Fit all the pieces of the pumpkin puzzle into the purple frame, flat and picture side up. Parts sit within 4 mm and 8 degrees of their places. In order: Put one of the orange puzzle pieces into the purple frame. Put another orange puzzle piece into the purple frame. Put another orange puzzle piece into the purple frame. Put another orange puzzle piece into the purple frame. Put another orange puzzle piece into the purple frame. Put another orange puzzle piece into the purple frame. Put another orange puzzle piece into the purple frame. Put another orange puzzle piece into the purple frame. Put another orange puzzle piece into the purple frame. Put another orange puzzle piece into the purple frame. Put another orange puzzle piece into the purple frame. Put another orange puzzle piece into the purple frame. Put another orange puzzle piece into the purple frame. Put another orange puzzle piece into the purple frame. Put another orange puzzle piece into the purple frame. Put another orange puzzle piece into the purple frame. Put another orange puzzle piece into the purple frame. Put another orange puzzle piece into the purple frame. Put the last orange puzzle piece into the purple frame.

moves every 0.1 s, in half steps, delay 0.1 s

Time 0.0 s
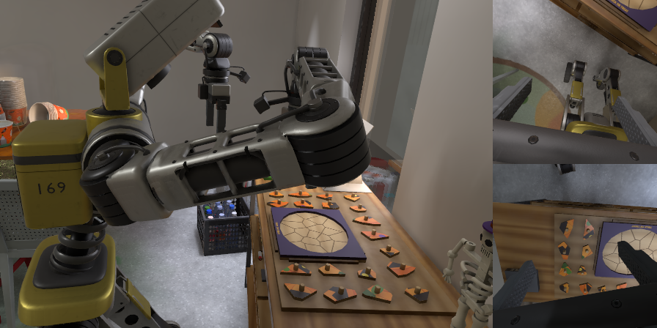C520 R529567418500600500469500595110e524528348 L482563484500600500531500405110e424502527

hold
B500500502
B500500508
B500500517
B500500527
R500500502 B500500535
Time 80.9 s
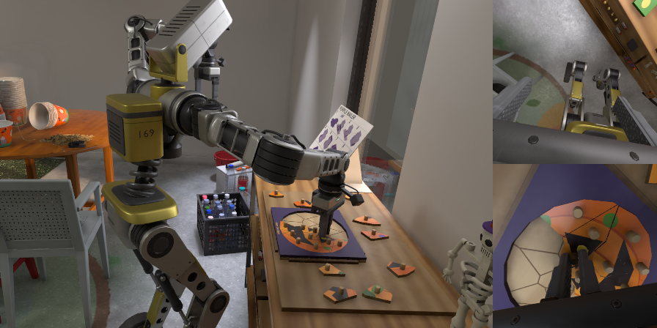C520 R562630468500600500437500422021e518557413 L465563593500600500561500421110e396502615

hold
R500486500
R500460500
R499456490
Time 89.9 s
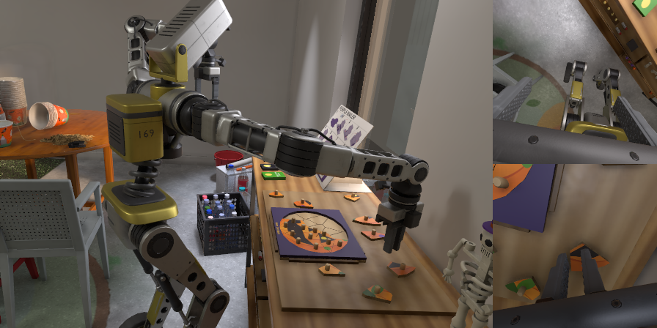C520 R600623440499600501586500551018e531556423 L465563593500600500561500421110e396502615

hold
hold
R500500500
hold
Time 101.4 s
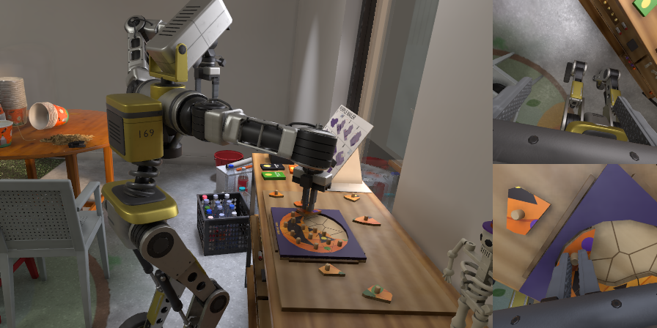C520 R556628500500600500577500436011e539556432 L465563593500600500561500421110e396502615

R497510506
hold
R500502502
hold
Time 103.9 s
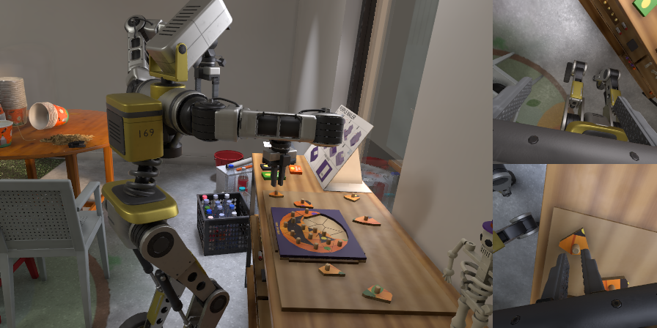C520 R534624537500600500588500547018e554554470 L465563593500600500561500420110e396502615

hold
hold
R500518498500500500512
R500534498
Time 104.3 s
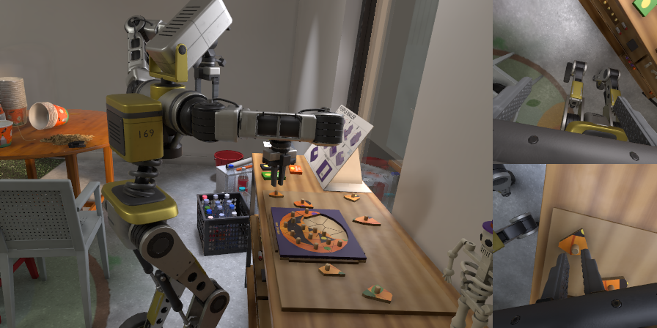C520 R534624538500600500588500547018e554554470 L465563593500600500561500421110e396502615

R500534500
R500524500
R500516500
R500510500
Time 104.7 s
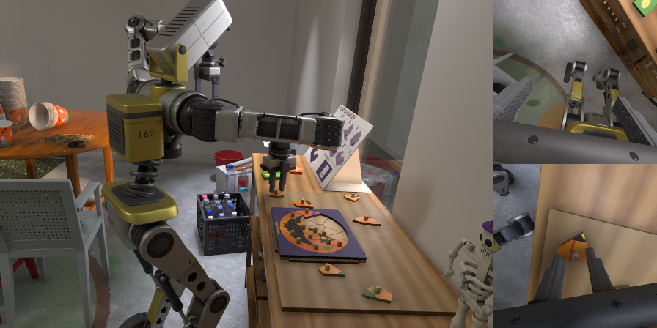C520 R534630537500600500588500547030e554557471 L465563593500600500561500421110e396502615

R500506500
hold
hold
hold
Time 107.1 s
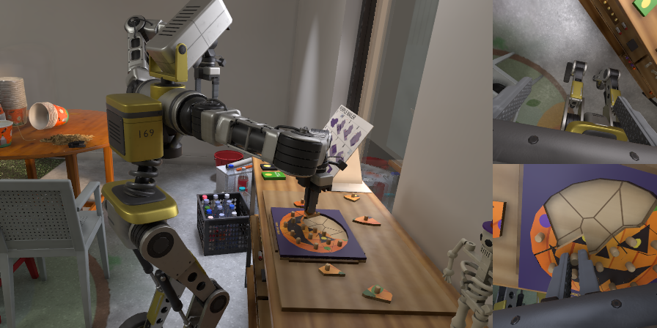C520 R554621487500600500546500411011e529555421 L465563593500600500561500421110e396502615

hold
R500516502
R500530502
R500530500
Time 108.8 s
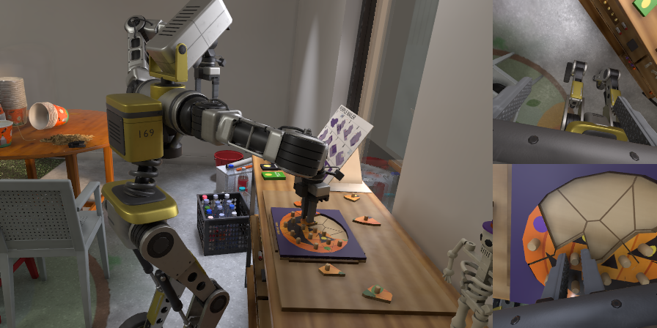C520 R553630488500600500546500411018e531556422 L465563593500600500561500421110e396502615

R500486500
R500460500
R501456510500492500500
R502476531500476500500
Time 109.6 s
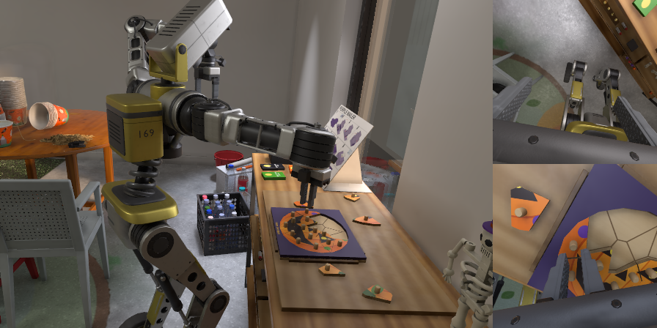C520 R554623502500600500577500436018e538555431 L465563593500600500561500421110e396502615

R504502598502426500500
R504508571502444500500
R504508543500466500500
R501504518500486500500
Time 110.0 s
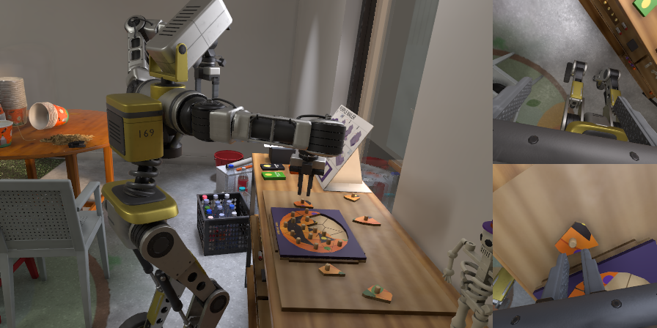C520 R555624521500600500598500479018e549554450 L465563593500600500561500421110e396502615

hold
hold
hold
R500518500500500500512
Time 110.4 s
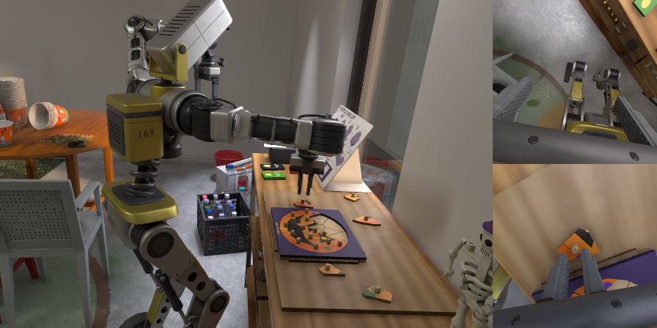C520 R555624522500600500598500483018e550554452 L465563593500600500561500420110e396502615

R500532500
R500534500
R500526500
R500516500
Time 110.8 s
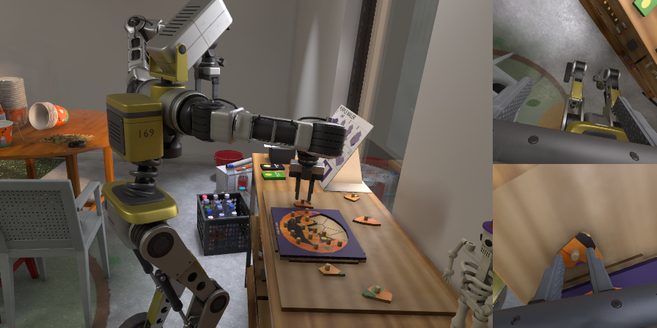C520 R555630522500600500598500483030e550556453 L465563593500600500561500421110e396502615

R500510500
hold
R500502500
hold
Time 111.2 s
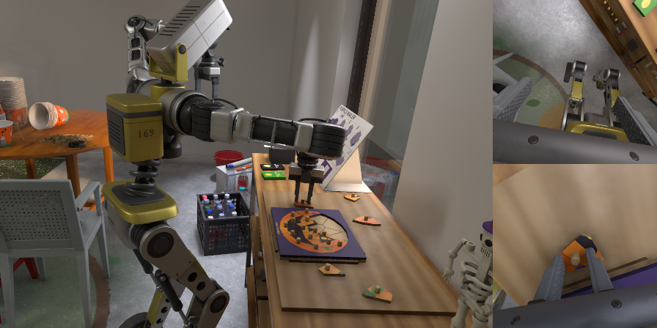C520 R555632522500600500598500483030e550557453 L465563593500600500561500421110e396502615

hold
R500500500500500500470
hold
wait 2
R500484500
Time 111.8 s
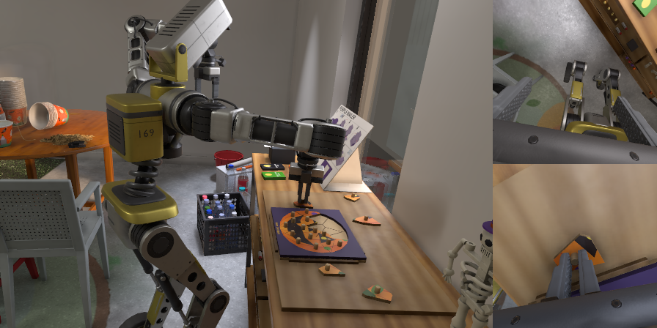C520 R555632522500600500598500483011e550557453 L465563593500600500561500421110e396502615

R500458500
R503446496500510500500
R504454488500526500500
R507472479500552500500e491486478
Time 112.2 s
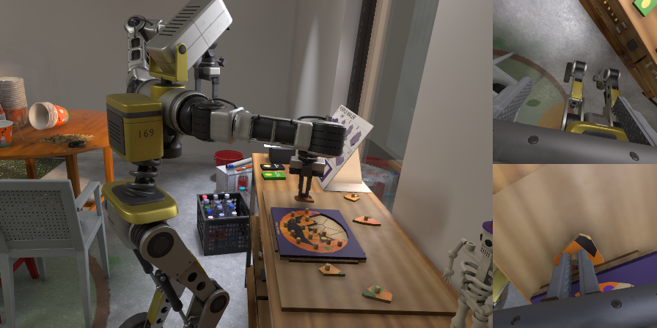C520 R556625522500600500598500480011e550555452 L465563593500600500561500421110e396502615

R510488471500576500500e488488470
R513498466500592500500
R511500463500596500500
R512500461500598500500
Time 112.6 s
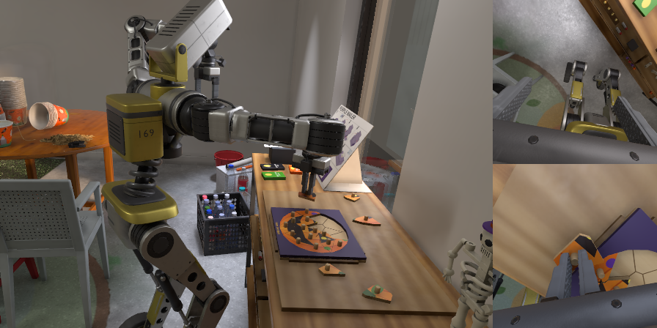C520 R558621516500600500575500434011e547553446 L465563593500600500561500421110e396502615

R514500462500598500500
R514500462500598500500
R513500464498598500500
R513500464498598500500
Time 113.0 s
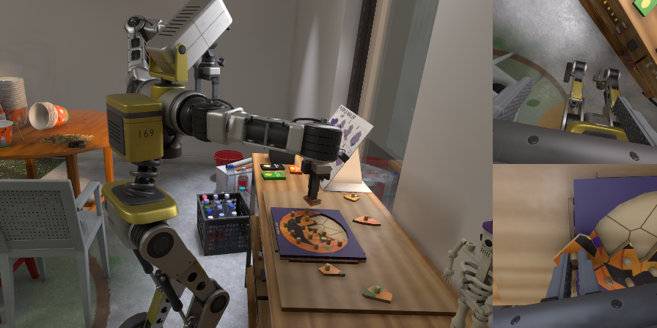C520 R560621508500600500513500401011e544554439 L465563593500600500561500421110e396502615

R513500464500596500500
R512500461500596500500e482498471
R514500462500598500500e482496471
R513502467500586500500e483500475
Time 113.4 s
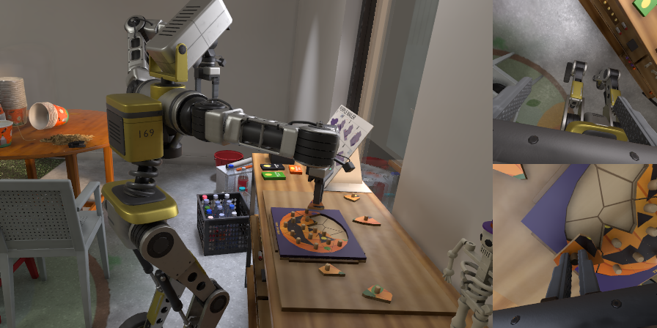C520 R563621501500600500452500412011e540555433 L465563593500600500561500420110e396502615

R507504477500564500500e488502482
R504502486500540500500e493500491
hold
R500500498500504500500
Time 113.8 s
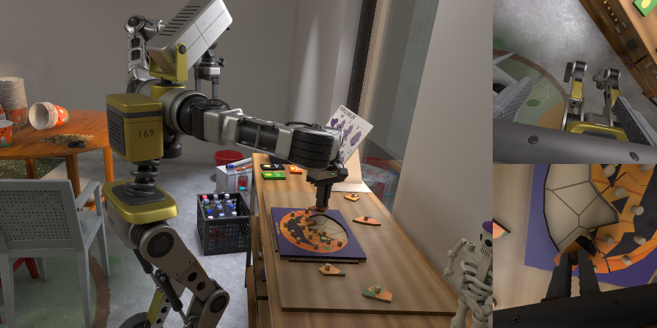C520 R565621495500600500411500454011e537555429 L465563593500600500561500421110e396502615

hold
R500500500
R500508500
R500524500
R500530500
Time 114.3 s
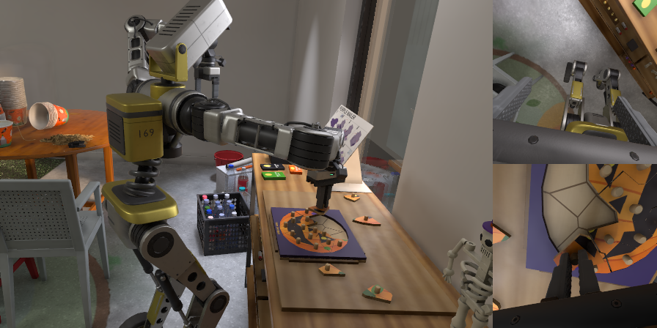C520 R565622494500600500411500455011e537555429 L465563593500600500561500421110e396502615

R500526500
R500518500
R500514500
R500512502
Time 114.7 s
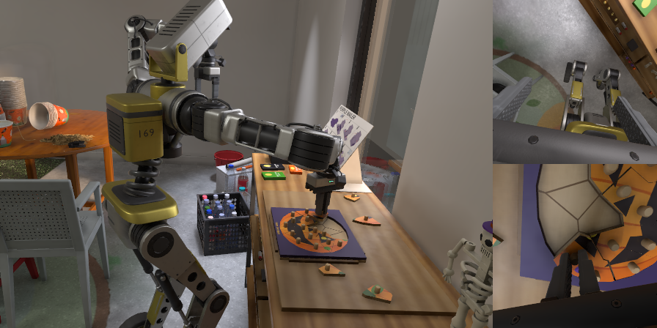C520 R565627494500600500411500455011e538556430 L465563593500600500561500421110e396502615

R499510504
R497508504
hold
hold
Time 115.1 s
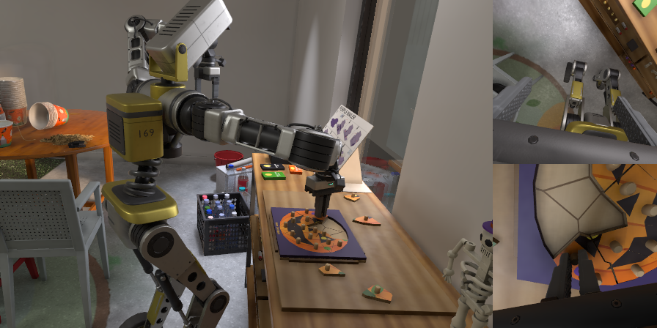C520 R565629495500600500411500455011e538556430 L465563593500600500561500421110e396502615

hold
R500500500500500500510
R500500500500500500507
hold
hold
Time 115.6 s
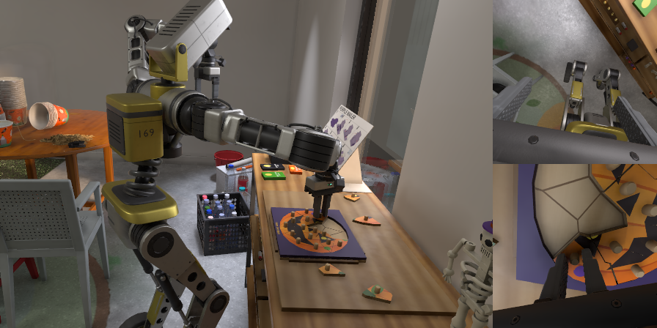C520 R565630495500600500411500455020e538556430 L465563593500600500561500421110e396502615

R500486500
R500460500
R507456509
R521476525500504500500
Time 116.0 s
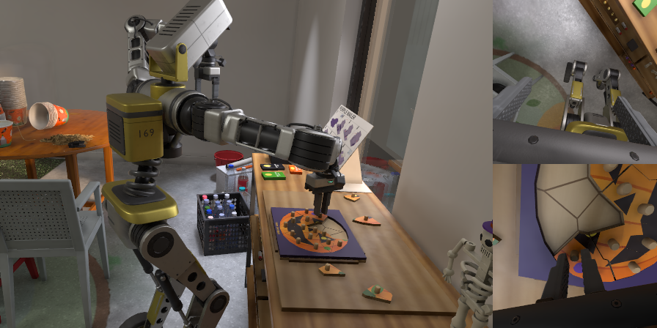C520 R565626495500600500411500455018e538556430 L465563593500600500561500421110e396502615

R542494546500508500500
R561500569500512500500e550494574
R571500583500514500500e551494592
R574498587500514500500e544496601
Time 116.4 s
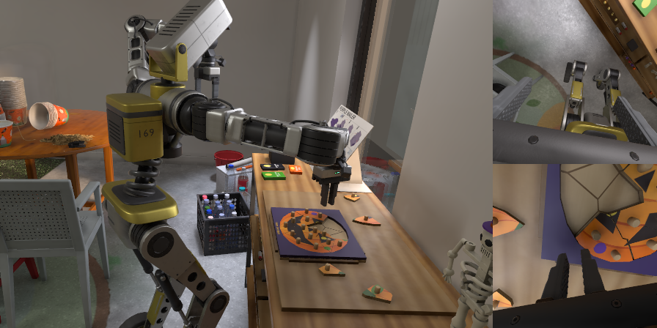C520 R573623504500600500408500460018e544555439 L465563593500600500561500421110e396502615

R574500587500514500500e537500604
R576500588500514500500e528502611
R575500586500514498500
R573500581500512498500
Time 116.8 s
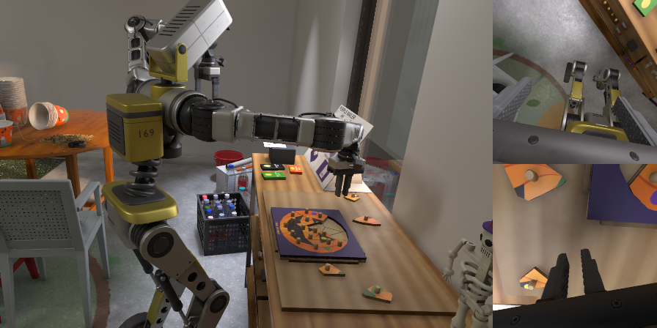C520 R589623523499600500405499470018e553554463 L465563593500600500561500421110e396502615

R564502572500512498500
R548508557500510498500
R533508537500506498500
R518506517
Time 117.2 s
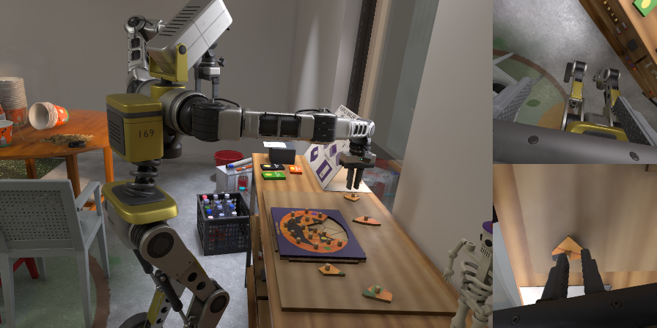C520 R602623538500600500402500478018e553557487 L465563593500600500561500421110e396502615

hold
hold
hold
R500518500500500500512
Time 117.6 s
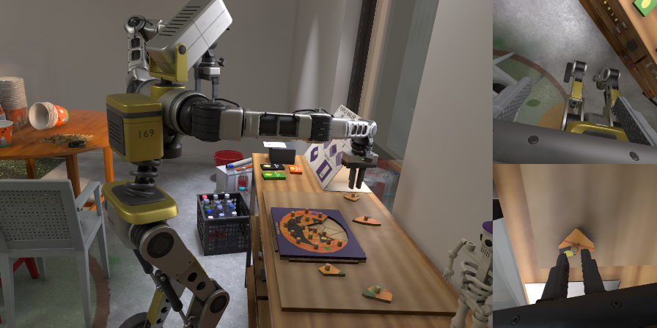C520 R604624541500600500402500479018e552559492 L465563593500600500561500420110e396502615

R500532500
R500534500
R500526500
R500516498
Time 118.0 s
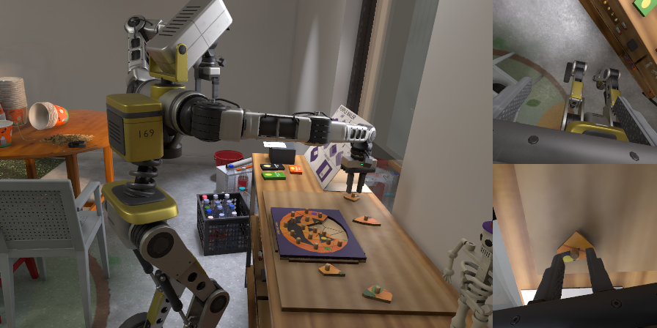C520 R604629541500600500402500479030e552561493 L465563593500600500561500421110e396502615

R500510498
R500504500
hold
hold
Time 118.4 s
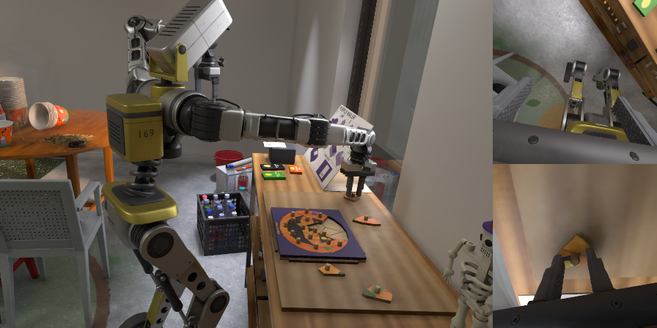C520 R604632540500600500402500479030e551563494 L465563593500600500561500421110e396502615

R500500500
R500500500500500500470
hold
hold
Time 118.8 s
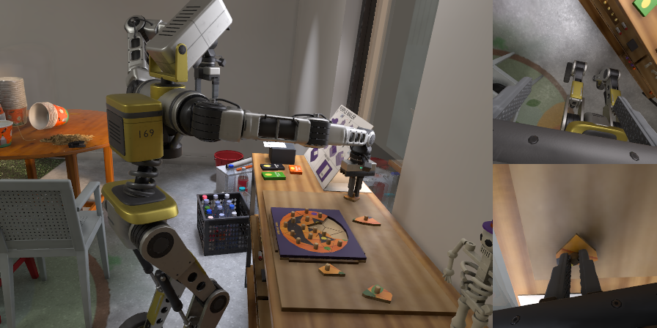C520 R604632540500600500402500479013e551563494 L465563593500600500561500421110e396502615

hold
R500496500
R500472500
R498450498
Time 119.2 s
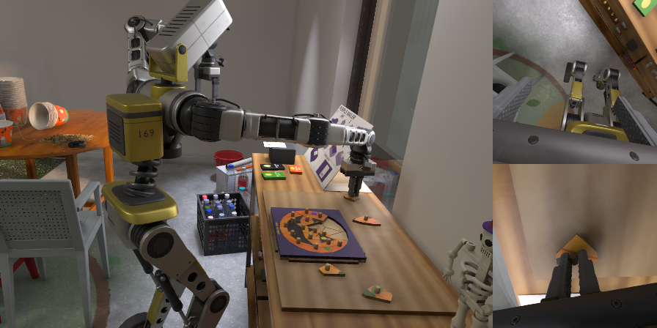C520 R604631541500600500402500479011e551562494 L465563593500600500561500421110e396502615

R488448482500498500500
R473460464500494500500
R457478437500490500500
R441494419500488502500
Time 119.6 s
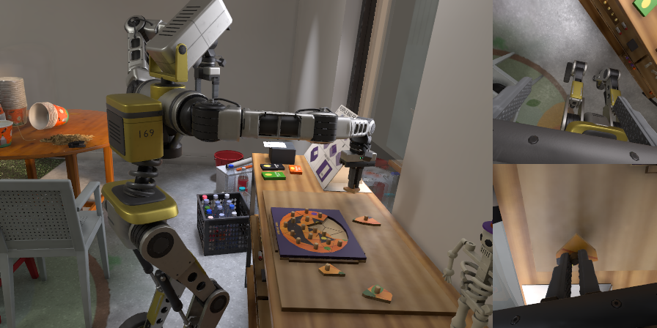C520 R600621535501600500403501476011e553556484 L465563593500600500561500421110e396502615

R432500409502488502500
R431500407500486502500
R431500407500486502500
R431502407500486502500
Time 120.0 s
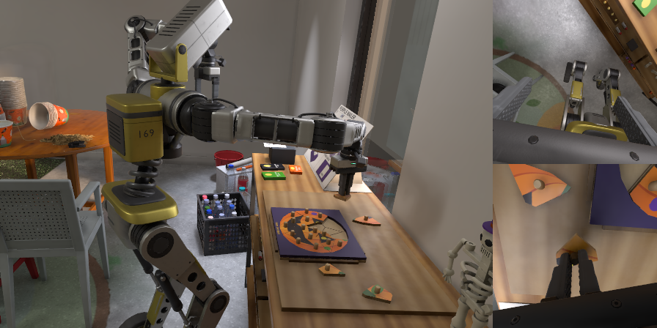C520 R586620516501600500406501467011e551554457 L465563593500600500561500421110e396502615

R431502407500486502500
R431502407498484502500
R431502405498484502500
R433502407500486502500
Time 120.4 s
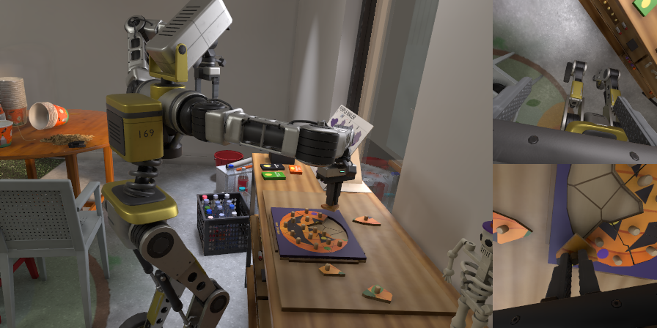C520 R572621496500600500410500457011e541555435 L465563593500600500561500421110e396502615

R446502426500490500500
R463504450500492500500
R481504475
R493502491
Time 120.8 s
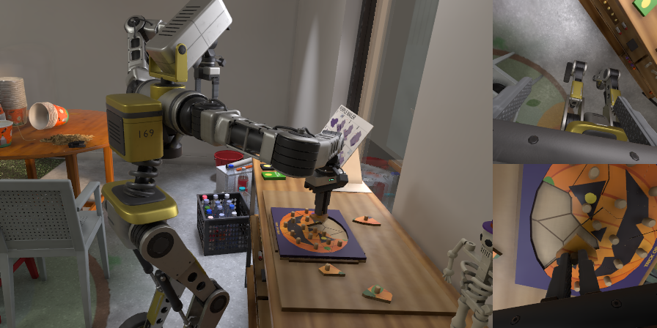C520 R561621482500600500413501451011e528555420 L465563593500600500561500421110e396502615

hold
hold
R502514500
R502530500500498500500
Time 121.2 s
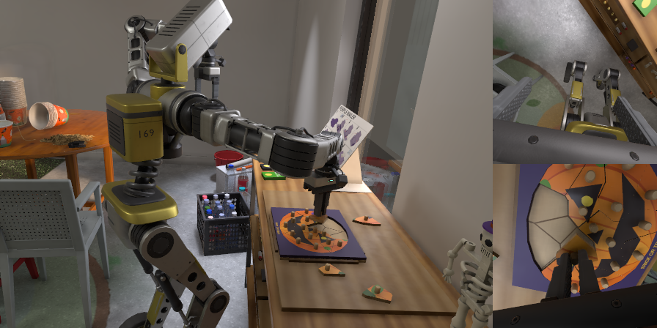C520 R561622482500600500413500451011e527555419 L465563593500600500561500421110e396502615

R500530500
R500520500
R500516500
R500514500
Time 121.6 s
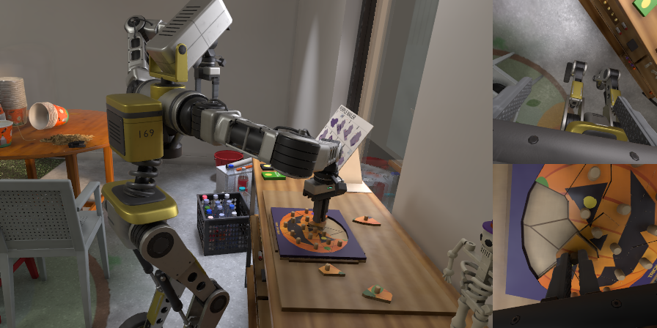C520 R561627482500600500413500450011e528556419 L465563593500600500561500421110e396502615

R496510501
R492508501
R494506501
hold
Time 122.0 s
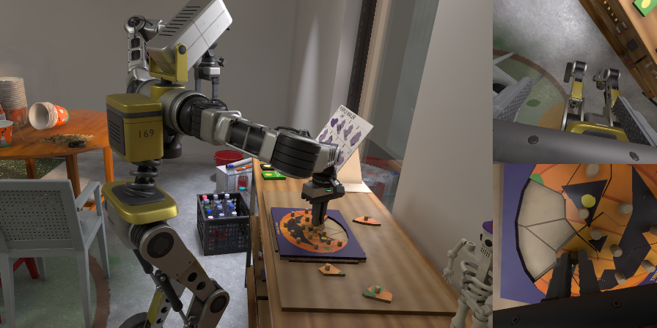C520 R560629482500600500413500450011e528556420 L465563593500600500561500421110e396502615

hold
hold
R500500500500500500510
R500500500500500500507
hold
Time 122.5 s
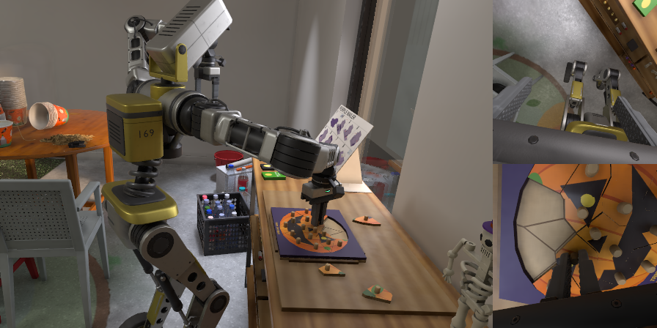C520 R560630482500600500413500450021e528556420 L465563593500600500561500421110e396502615

hold
R500486498
R500460498
R510456503
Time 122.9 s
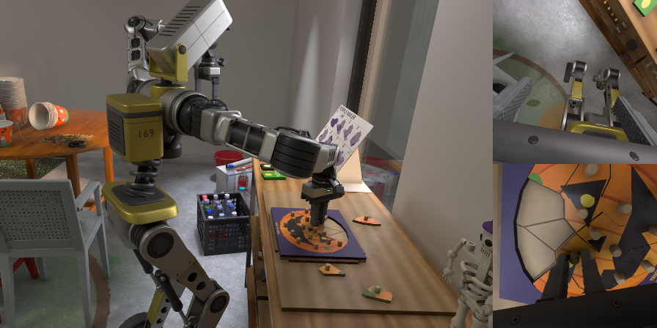C520 R560629482500600500413500450018e528556419 L465563593500600500561500421110e396502615

R529476512500498500500
R555494522500496502500
R581502530500492502500e551494550
R596502536500490500500e558490563 Le502496502
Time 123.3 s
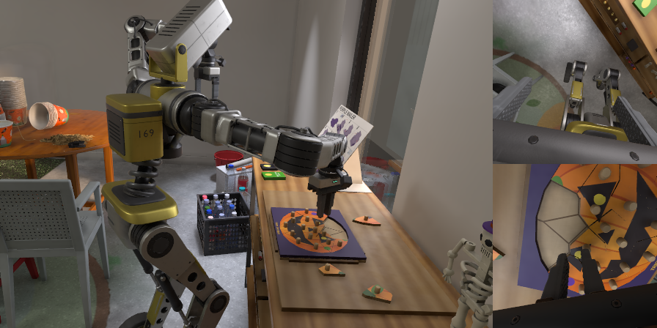C520 R564623483500600500414500449018e531556422 L465563593500600500561500421110e396502615

R601500539500492498500
R601498539500492498500
R601500539500490498500
R588502533500492498500
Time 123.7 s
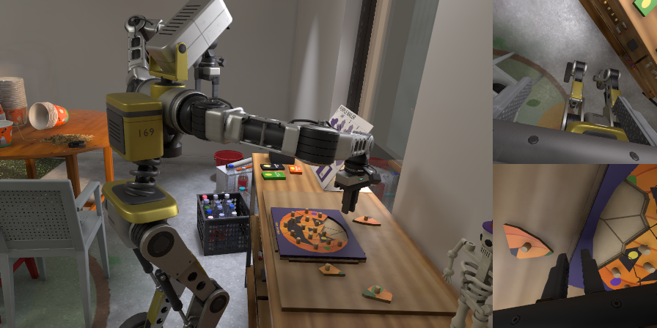C520 R587623492499600500418500443018e543554437 L465563593500600500561500421110e396501615

R567508526500494498500
R540508514
R517504507
hold
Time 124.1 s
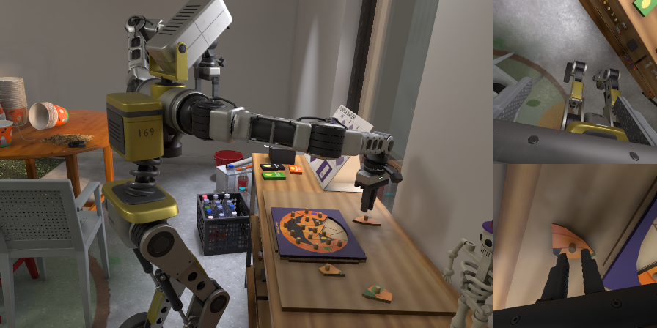C520 R602624498500600500420500439018e549556450 L465563593500600500561500421110e396501615

hold
hold
R500518498498500500512
R500534500e501504506
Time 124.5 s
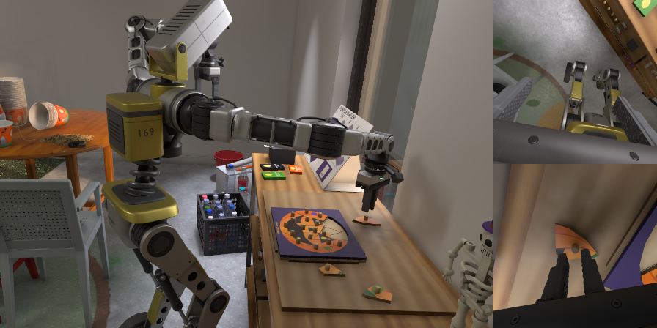C520 R602624498500600501420501439018e549556450 L465563593500600500561500421110e396501615

R500536500
R500524500
R500516500
R500510500
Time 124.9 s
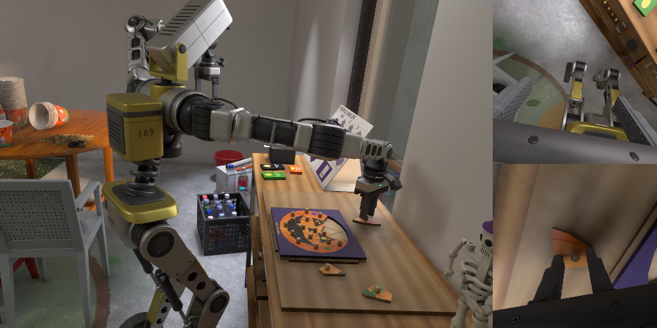C520 R602630498500600500420500439030e550557452 L465563593500600500561500421110e396502615

hold
hold
hold
R500500500502500500470
hold
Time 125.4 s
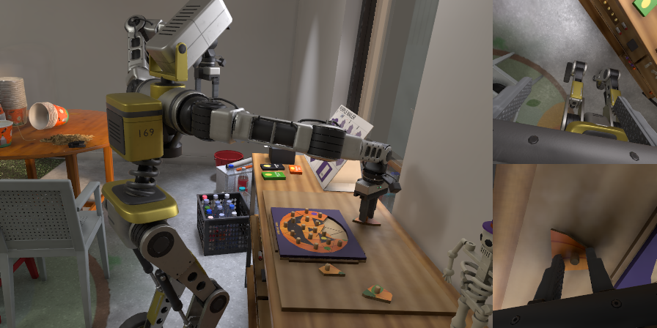C520 R602632498500600500420500439030e550558452 L465563593500600500561500421110e396502615

hold
hold
R500486500
R500460500
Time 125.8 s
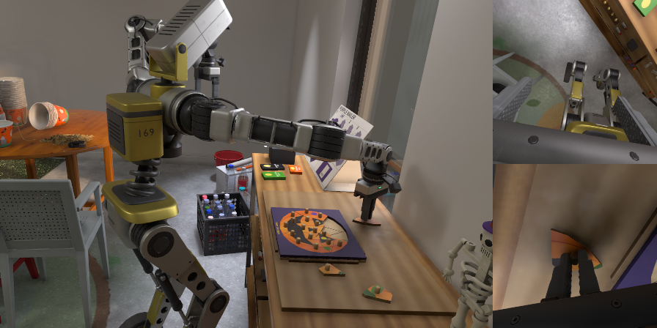C520 R602632498500600501420501439011e550558452 L465563593500600500561500421110e396502615

R496446497500490500500
R489452494498472500500
R477470491498446500500
R464486485500422502500
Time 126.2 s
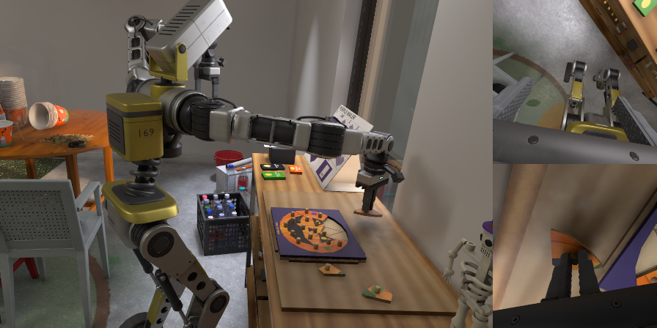C520 R601624497500600500424500435011e549555449 L465563593500600500561500421110e396502615

R456496482500406502500
R454500481500400500500
R454502481500400500500
R456500482500400500500
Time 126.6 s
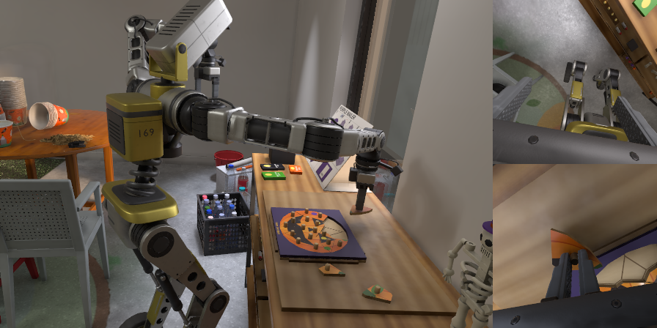C520 R592621494500600500483500402011e545554441 L465563593500600500561500421110e396502615

R456500482500400502500
R454500481500400502500
R454502479500400500500
R456500480500400500500
